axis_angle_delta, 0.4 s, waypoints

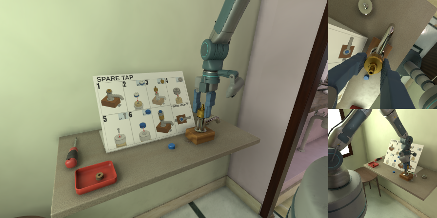R 563 -137 123, 0 0 -100, -98 -18 0, 41. Base. Camera 98 324 381, 82 -46 -36, -48 -88 2

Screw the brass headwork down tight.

position: 0.4 1.6 0.1; rotation: -0.01 0.00 -1.00 48.1; gripper: 0.1
base: 0.0 0.0 0.0
